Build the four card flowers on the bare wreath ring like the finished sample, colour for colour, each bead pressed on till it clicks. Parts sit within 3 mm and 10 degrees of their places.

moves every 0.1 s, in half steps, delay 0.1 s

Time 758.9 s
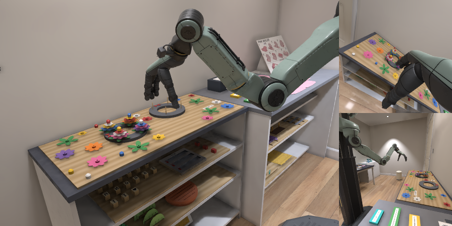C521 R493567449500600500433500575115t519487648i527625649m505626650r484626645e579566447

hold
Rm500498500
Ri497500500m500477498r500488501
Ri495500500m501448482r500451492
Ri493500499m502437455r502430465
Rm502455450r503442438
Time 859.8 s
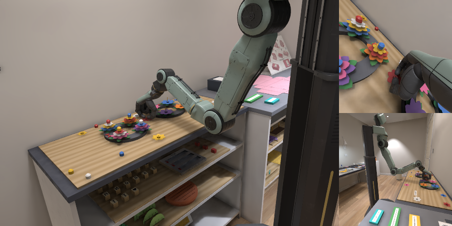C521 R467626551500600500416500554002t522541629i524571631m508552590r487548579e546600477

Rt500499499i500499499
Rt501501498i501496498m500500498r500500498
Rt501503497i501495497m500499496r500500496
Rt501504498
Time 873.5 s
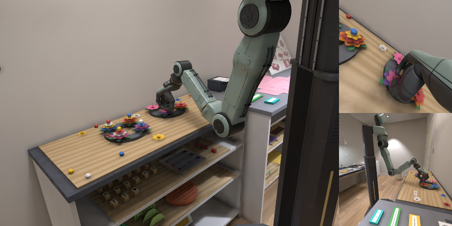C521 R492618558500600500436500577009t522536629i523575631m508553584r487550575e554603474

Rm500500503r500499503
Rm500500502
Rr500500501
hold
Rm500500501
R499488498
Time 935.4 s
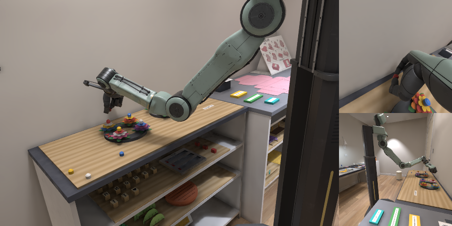C521 R424610549473595513521493598005t523539628i524571630m508554576r486552568e510583475

R591498561500488500500
R591500561500488500500t501508497i501492496
R588500560502486499500
R590500562502486499500
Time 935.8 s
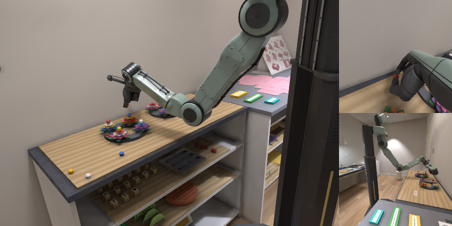C521 R444610562471595510511493599004t522540628i524571630m508554576r486552568e524591479

R590500562500488500500
R590500562500488500500
R588500560500488500500
R590500559500488500500
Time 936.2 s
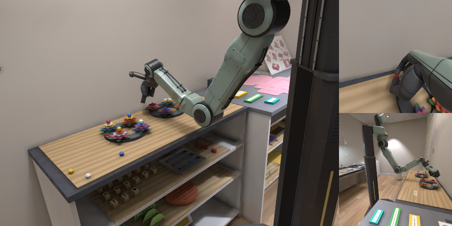C521 R464610576471595507501493600004t522540628i524571630m508554576r486552568e536595484

R590500562500488500500
R590500562500490500500
R587502559502490499500
R573504549502492499500
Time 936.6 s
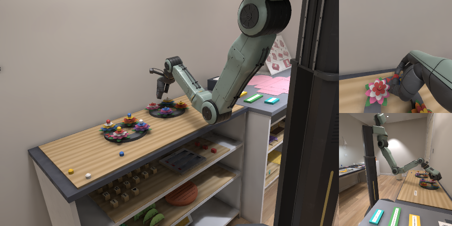C521 R483610589470595504492493599004t522540628i524571630m508554576r486552568e545595489

R552504537500494500500
R530502523
R513502508
hold
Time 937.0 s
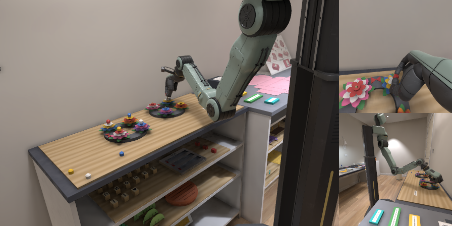C521 R493611596470595503488493599004t522540628i524571630m508554576r486552568e551595494

Rt502506498i501494498
Rt502503499i501497499
R500502500
R500506500m500500501
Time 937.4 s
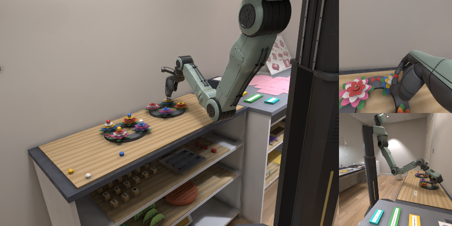C521 R494611596470595503488493599005t523539628i524571631m508554576r486552568e551595493

R500508500t500504499
R500508500
R500508500
R500508500
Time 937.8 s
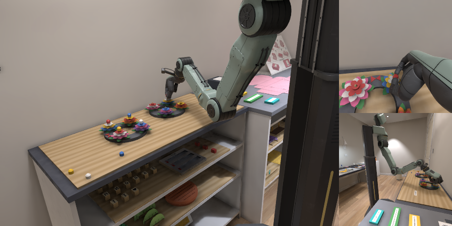C521 R494612596470595503488493599005t523539628i525571631m508554577r486552568e551595493

R500508500
R500508500
hold
R500502500
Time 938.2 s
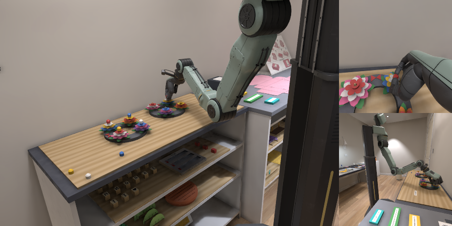C521 R494614596470595503488493599005t523539628i525571631m508554577r486552568e551595492

hold
hold
R499506498t501505498i500495498r500499501
R499510498t501506498i500494498
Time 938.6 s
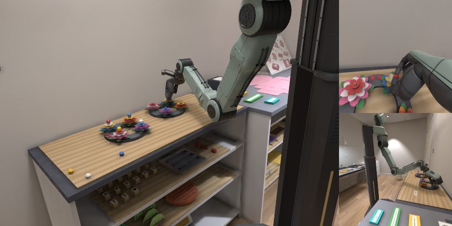C521 R494614596470595503488493599005t523539628i525571631m508554577r486552568e551595492

R500514500r500500499
R500516500t501508498i501492497m500500499r500501499
Rt501509497i501491496
Rt501510496i502490495
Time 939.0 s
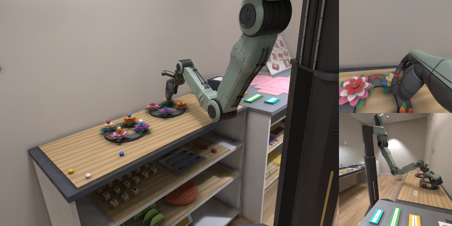C521 R494615596470595504488493599004t523540628i524571630m508554576r486552567e551595492

Rt501511495i502489495
Rt501513495i502488495
Rt501510497i502491497
R499508498t500503499i500497499
R499500498t500499500i500500499
R498480494i500501500
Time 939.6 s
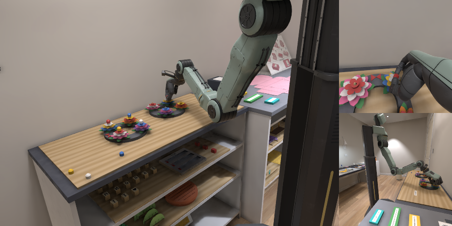C521 R494615596470595503488493599004t523540627i525571630m508554576r486552567e551595492

R493462483500498500500t500499500
R482466447500492497500t500498500i500500499
R471484413502488496500t500496500i499503499m500499503r500499502
R465496398504488495500t499497501i499505500m500499507r500497507
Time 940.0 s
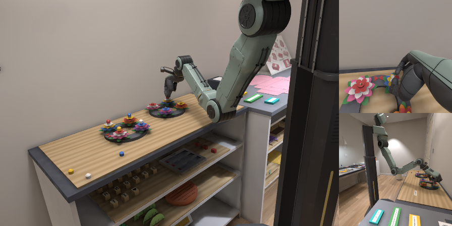C521 R492610591471596502486493599006t523538627i524572630m508554576r486552567e551596491

R463498394503488493500m500500507r500497508
R464500396501486494500m500500507r500498508
R466500395501484494500m499500507r500500505
R466500395503484493500r500500503
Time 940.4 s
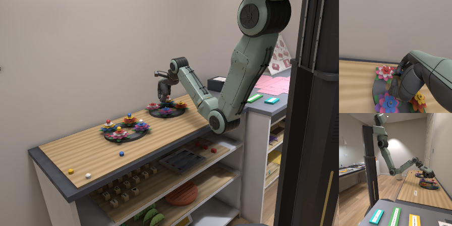C521 R485609571474597503478491597011t522535628i523577630m508553583r486549575e551602477

R464500393501484492500m500500503r500500502
R463502394501482492500
R464502396501482494500m500500501
R466500395501482494500
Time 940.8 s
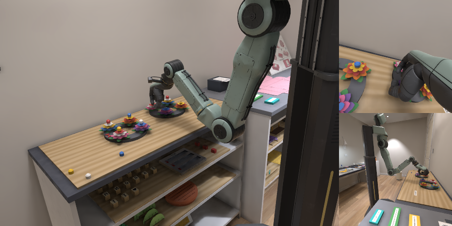C521 R477609545480598503464490593011t522535628i523578630m508553589r486548579e553605466

R466500395503484493500
R463500394501484492500
R463502394500482493500
R464500396501482494500
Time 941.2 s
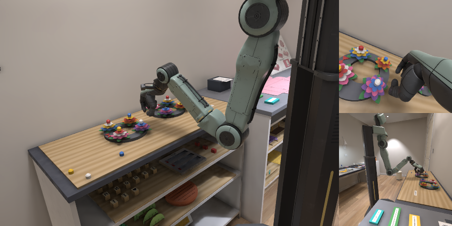C521 R471609525484599503454490588011t522535628i523578630m508553589r486548579e555606458

R464500396503484493500
R466500395503484493500
R464500396501484494500
R464502396501484494500
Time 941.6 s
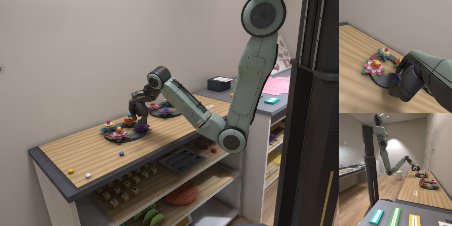C521 R463609502488599504443490582011t522535628i523578630m508553589r486548579e555607453

R464502396501484494500
R465512398500486493500
R467522404501488494500
R476534431500490497500
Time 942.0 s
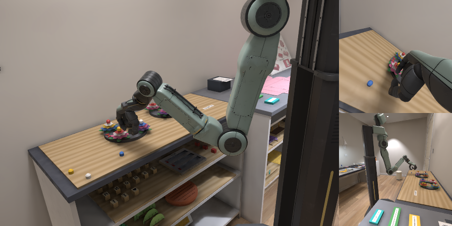C521 R456609479492600505434491575011t522535628i523578630m508553589r486548579e551606448

R487540460499492498500
R495528482
R499510496
hold
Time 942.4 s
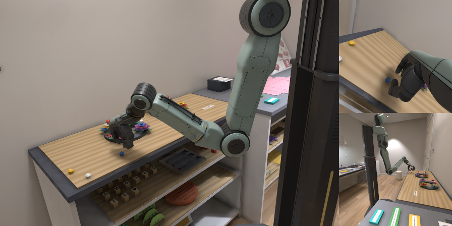C521 R451617466495600505429493570011t522535628i523578630m508553589r486548579e552607446

hold
R494514499
R489530498
R491540497
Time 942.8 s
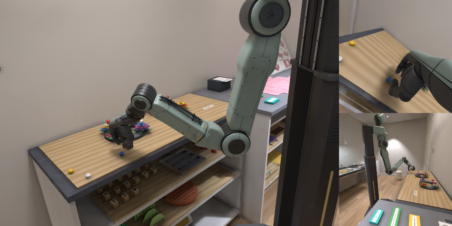C521 R451617465495600505429493570011t522535628i523578630m508553589r486548579e553607446

R496540498
R502528499
R503516500
R500506500500498500500
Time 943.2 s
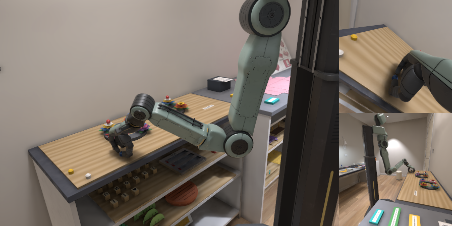C521 R450626465495600505429493570011t522535628i523578630m508553589r486548579e555607446

hold
hold
Rt500501500i500499500
Rt500504500i500496500
hold
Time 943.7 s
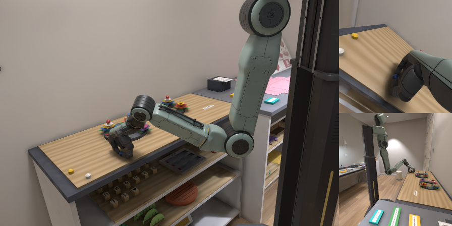C521 R450627465495600505428493569011t522535628i523578630m508553589r486548579e556607446

Ri501495500
Rt500502500i501495500
Rt500497500i500500501
Rt500501499i500498499m500500499r500500499
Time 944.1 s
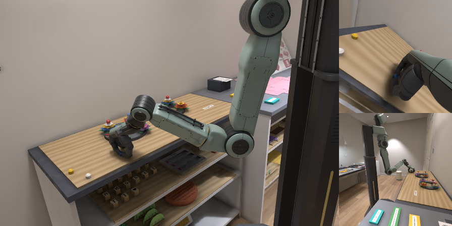C521 R450627465495600505428493569005t522539628i524573631m508553589r486548579e556607446

Rt501505498i501495497m500500496r500500496
Rt501507497i501493496
Rm500500496r500500496
Rt501508497i501492497m500500496r500500497
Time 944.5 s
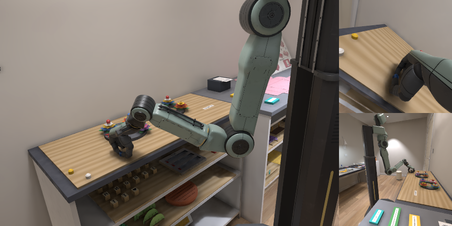C521 R450627465495600505428493569004t522539628i524572630m508553587r486549577e556607446

Rm500500496r500500497
Rm500500496r500501497
R500498500m500500496r500501497
R501484502
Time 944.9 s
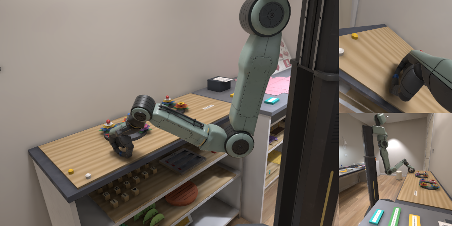C521 R450627465495600505428493569003t522539628i524571630m508553581r486549572e556607446

R502466506m500500497r500501497
R510448522500502500500
R525436543m500501498r500501498
R539442566500502500500
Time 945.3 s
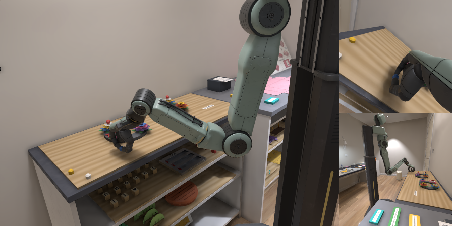C521 R451620467495600505429493570003t522539628i524571630m508553577r486550569e554607447

R547460582
R550476589
R551486591502502499500
R551494591502504499500
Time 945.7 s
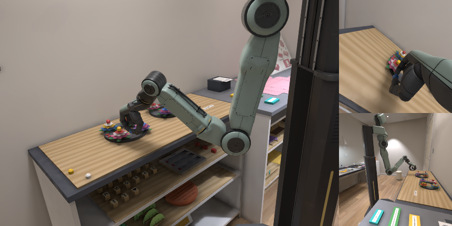C521 R459611481495600504429493570004t522539628i524571630m508554576r486551568e555607450

R551498591
R551500591
R552500593502504499500
R552500593
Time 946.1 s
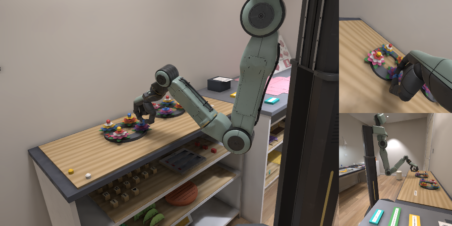C521 R472610504495600505430493571004t522539628i524571630m508554576r486551568e559607453

R551500591
R551500591500504500500
R552500593
R552500593
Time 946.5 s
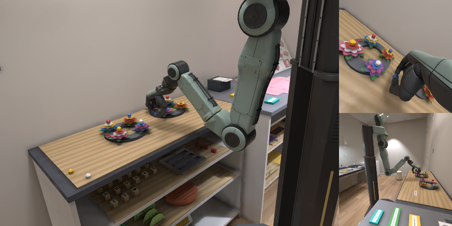C521 R483610525495600504432494573004t522539628i524571630m508554576r486551568e560607457

R551500591502502499500
R551500591502504499500
R551500591
R553500590
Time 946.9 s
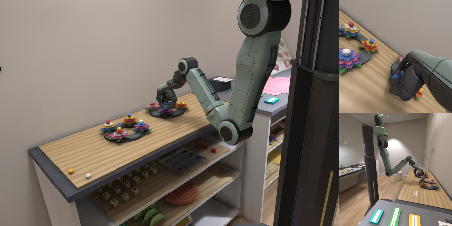C521 R495610545495600504433494574004t522539628i524571630m508554576r486551568e559606466

R553498590503502500500
R551500591503504500500
R548502586
R537504567
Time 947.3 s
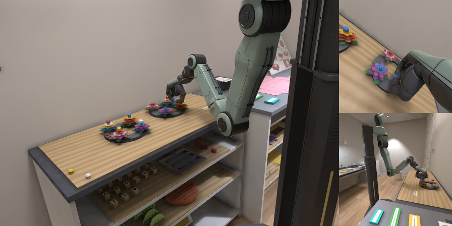C521 R506610565495600505434493575004t522539628i524571630m508554576r486551568e559603477

R526504545
R512502521
R503500505
hold
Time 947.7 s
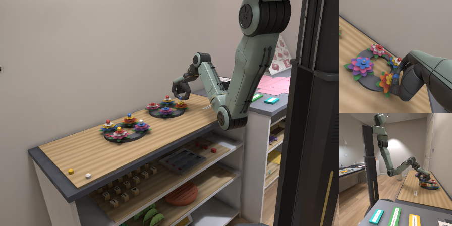C521 R512611576495600505434493575004t522539628i524571630m508554576r486551568e560601484

hold
hold
R499504498
R500508497
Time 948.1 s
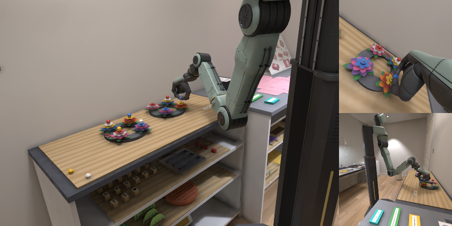C521 R512611576495600505435493575004t522539628i524571630m508554576r486551568e560601484

R500510497
R502508499
R500508500
R500508500
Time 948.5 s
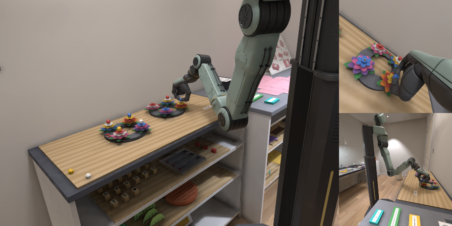C521 R513613576495600505435493575004t522539628i524571630m508554576r486551568e561601483

R500508500
R500508500
hold
hold
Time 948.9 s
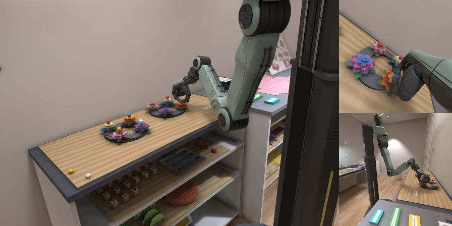C521 R513614576495600505435493575004t522540628i524571630m508554576r486551568e561601482

R500506500t501509496i502491496r500501500
R500512500t501512495i502489495
R500514500
R500516500
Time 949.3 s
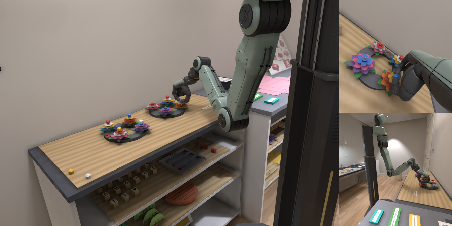C521 R513615576495600506435492575004t522540627i524571630m508554576r486552568e561602482

R500516500r500500499
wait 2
R500510500t501506498i501494498
R500502500t500500501i500499500r500500501
R498482497t500499500i500501500
